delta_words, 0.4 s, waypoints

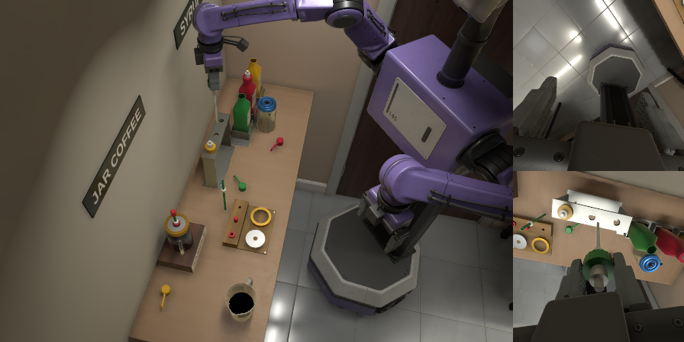R -113 870 923, -1 100 0, -18 0 98, 35. L 291 870 443, 0 100 0, -46 0 89, 94. Base. Camera 1280, 1 82 57, 100 -1 0

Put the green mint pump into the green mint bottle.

R right 45 up 23 away 92 ccw 13 close 10 L left 1 up 1 away 1 tipaway 0 B500500500
